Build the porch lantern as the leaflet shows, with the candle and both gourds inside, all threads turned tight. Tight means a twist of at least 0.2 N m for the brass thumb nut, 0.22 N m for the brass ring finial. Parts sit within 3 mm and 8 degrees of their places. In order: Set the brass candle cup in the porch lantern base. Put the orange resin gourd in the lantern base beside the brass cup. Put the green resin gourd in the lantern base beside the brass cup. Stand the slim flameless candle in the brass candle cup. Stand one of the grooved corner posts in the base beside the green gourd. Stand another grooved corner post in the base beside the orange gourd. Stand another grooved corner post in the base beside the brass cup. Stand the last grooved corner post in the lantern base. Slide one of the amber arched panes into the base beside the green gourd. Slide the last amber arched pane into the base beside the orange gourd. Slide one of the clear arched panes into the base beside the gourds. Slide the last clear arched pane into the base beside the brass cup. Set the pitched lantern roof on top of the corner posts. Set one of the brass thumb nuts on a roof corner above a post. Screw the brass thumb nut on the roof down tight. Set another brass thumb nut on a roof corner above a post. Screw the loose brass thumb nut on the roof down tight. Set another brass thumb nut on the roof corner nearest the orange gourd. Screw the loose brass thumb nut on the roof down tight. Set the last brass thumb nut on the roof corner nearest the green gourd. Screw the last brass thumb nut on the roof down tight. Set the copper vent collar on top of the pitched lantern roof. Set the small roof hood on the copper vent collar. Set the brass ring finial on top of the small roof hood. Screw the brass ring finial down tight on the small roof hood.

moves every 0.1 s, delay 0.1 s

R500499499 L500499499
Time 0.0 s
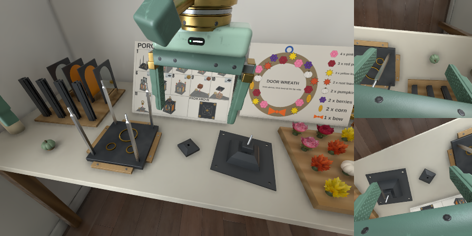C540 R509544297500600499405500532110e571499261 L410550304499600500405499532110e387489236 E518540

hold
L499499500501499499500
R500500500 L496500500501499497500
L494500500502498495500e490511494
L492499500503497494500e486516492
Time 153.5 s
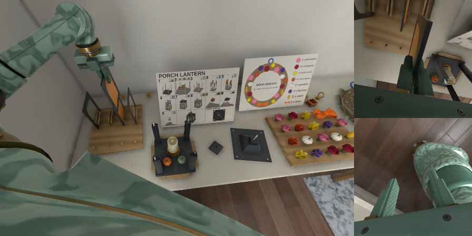C555 R582653216500600500448500414048e632555186 L437604359501600501599499514004e393563302 E524555

L552493475e519505516
L552493475500500500500e522503518
L552494475499501500500e526503520
L552494475499501500500e529502521
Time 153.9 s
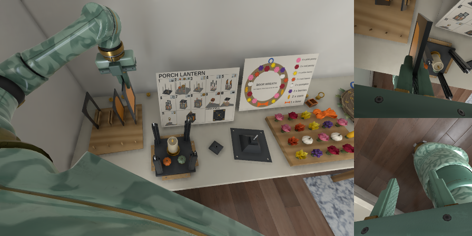C555 R582653216500600500448500414048e632555186 L458601349501600501599499514004e400565309 E524555

L551495475e532503520
L552496475
L551497475500501500500
L551498475
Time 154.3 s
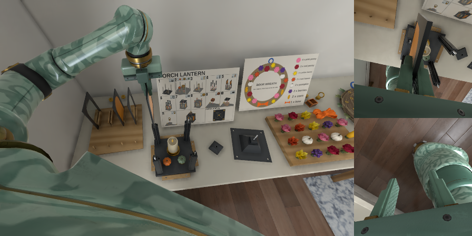C555 R582653216500600500448500414048e632555186 L479600338501600500599499513004e414566317 E524555

L551498475
L551499476e547501513
L549499477499501500500e547502509
L545501478e544503505
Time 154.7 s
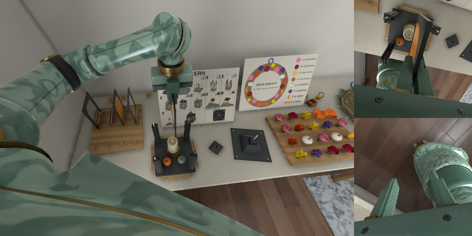C555 R582653216500600500448500414048e632555186 L501599328500600501599500512004e432566324 E524555

L534508483
L522517488
L511520494
L503517498
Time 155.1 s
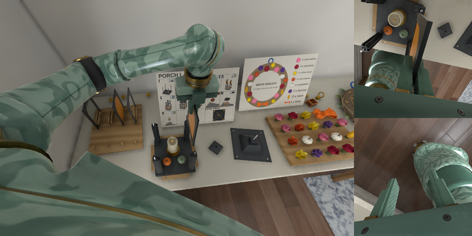C555 R582653216500600500448500414048e632555186 L516603321500600500599500512004e447569324 E524555

L499510500
hold
L500500500
hold
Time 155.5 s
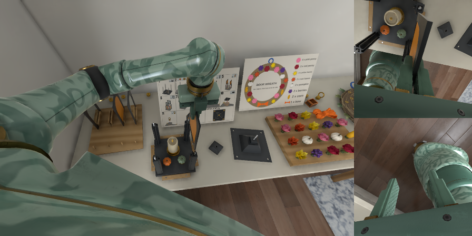C555 R582653216500600500448500414048e632555186 L517608320500600500599500511004e447573322 E524555

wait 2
L499500499
L499503499501500500500
L499505499
L499505498
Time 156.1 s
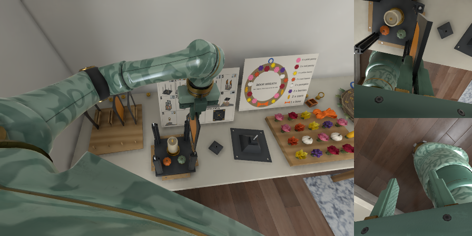C555 R582653216500600500448500414048e632555186 L517609320500600501599500511004e447573322 E524555

L500505498
L500505499501501500500
L500505499
L499505499
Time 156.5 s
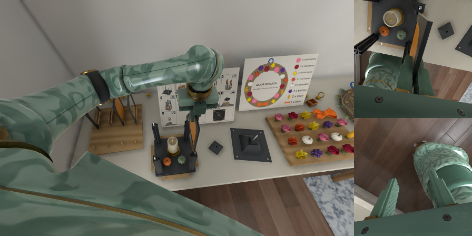C555 R582653216500600500448500414048e632555186 L517611320500600501599500511004e447575321 E524555

L499506499
L500505500e501508496
L500505500
L500505500
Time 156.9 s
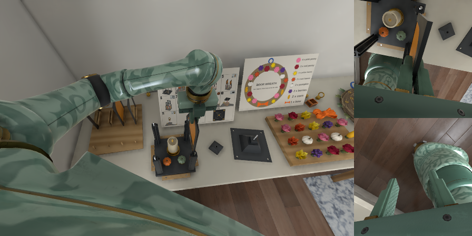C555 R582653216500600500448500414048e632554186 L517613320500600501599500511004e447577320 E524555

L500504500
hold
hold
hold
L500503499
